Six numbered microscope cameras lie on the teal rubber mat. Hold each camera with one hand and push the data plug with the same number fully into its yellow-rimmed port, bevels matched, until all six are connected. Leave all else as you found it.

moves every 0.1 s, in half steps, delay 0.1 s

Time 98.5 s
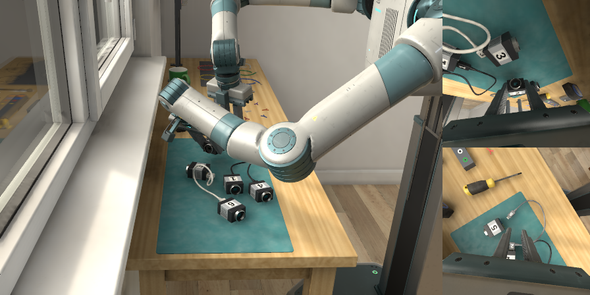C525 R513636570513597519580501440028e512537635 L497642554533577556413500550043e537598459

R513496548483562536500 L498544495
R512506551477576544500 L500532500500498500518
R512510554470584545500 L502520501
R513510549466582543500
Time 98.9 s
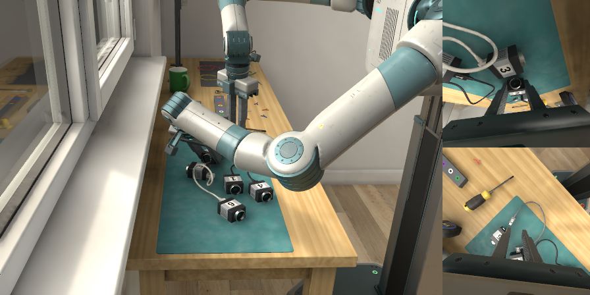C525 R515635577501599511562508422031e516535648 L495649552528576558410500544051e541601457

R511508540469570533500
R508504529475552525500
R505502516484532514500
hold
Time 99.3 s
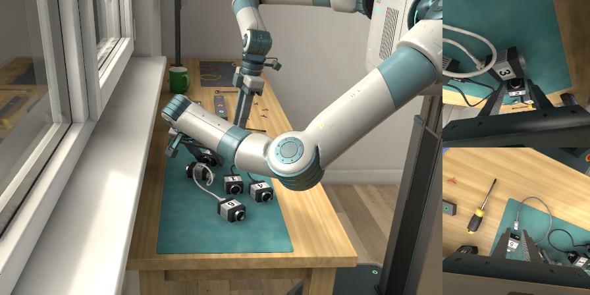C525 R516636584483599498526503403031e525541664 L495650553529576558410500544061e541602458

hold
hold
hold
hold
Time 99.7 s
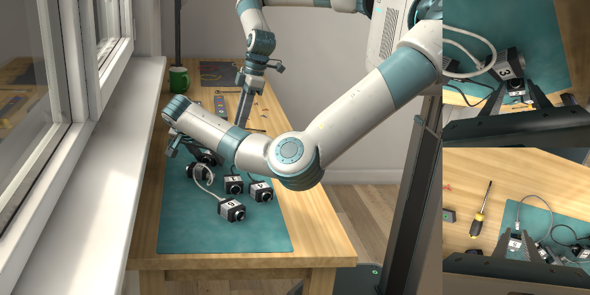C525 R516636585480598496519500402031e528543668 L495650553529576558410500544061e541602458

R501492521502498501500 L501486498
R500484547502496501500 L501468498
R496470595500492500500 L502440501499500502500e481476488
R494460637500490500500e614452627 L503420506498504508500
R494450666500488500500e651448647 L506424519493512526500e481470490
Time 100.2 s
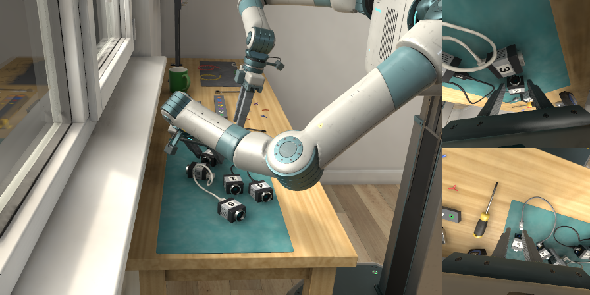C525 R516635590480598496521501402031e532541673 L495647552528576558410500544061e540601457

R494448675500486500500e668454640 L505442534487524547500e472464506
R495456651500488500500e650468610 L505468550478538568500
R498466616500490500500e618484576 L503484563469550581500
R500478570 L506494571462560586500
